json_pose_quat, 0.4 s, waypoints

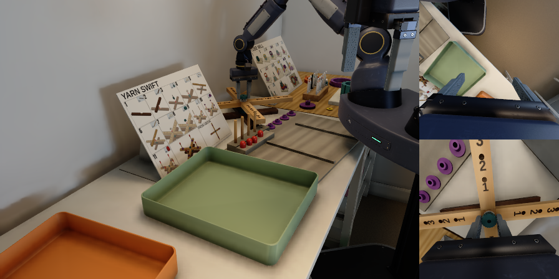R 398 -544 97, 0 1 -100, 100 2 0, 33. L 419 324 404, 0 0 -100, 0 100 0, 110. Base. Camera 749 803 540, -13 -90 -42, -99 16 -3
{"right": {"position": [0.398, -0.544, 0.097], "rotation": [0.004, -0.698, -0.716, -0.005], "gripper": 0.033}, "left": {"position": [0.419, 0.324, 0.404], "rotation": [0.001, 0.000, -1.000, 0.000], "gripper": 0.110}, "base": [0.000, 0.000, 0.000]}

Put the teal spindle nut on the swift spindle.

{"right": {"position": [0.398, -0.545, 0.095], "rotation": [0.005, -0.937, -0.349, -0.006], "gripper": 0.000}, "left": {"position": [0.419, 0.324, 0.405], "rotation": [0.001, 0.000, -1.000, 0.001]}}
